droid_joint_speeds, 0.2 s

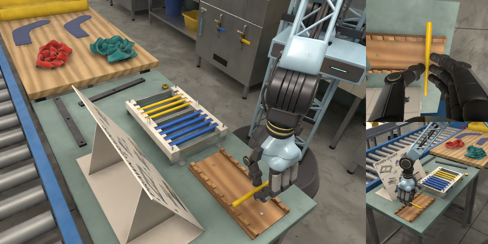R joints -7 41 2 100 2 37 -63, 740 118 863, 2 5 -100, 33 94 5, 7, tips 0 -16 176, 30 14 178, 0 15 177, -30 14 178. Torso joints 481. Base. Camera 1230 181 1415, -65 -43 -63, -59 81 5

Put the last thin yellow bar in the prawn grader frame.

[0.32, -0.19, 0.04, 0.24, -0.02, -0.04, -0.27, 1.00, 0.000, 0.000, 0.000, 0.000, 0.000, 0.000, 0.000, 0.000, 0.000, 0.000, 0.000, 0.000, 0.000, 0.000, 0.000, 0.00]
